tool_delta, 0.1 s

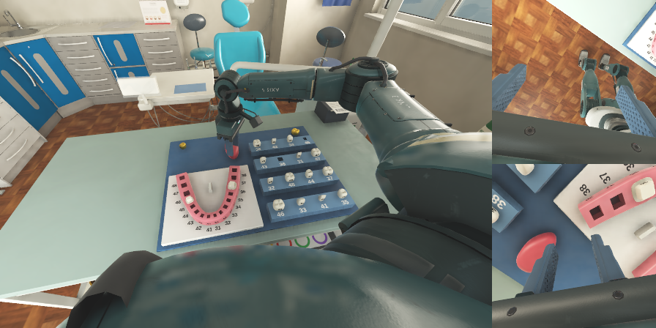R -44 417 450, 0 100 0, -31 0 -95, 42. L -444 64 47, 0 100 0, 86 0 50, 110. Base. Head -30 48. Camera 535, 0 74 67, 100 0 0

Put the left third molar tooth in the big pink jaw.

R517455500500500481500 L500500500 B500500500 E501500
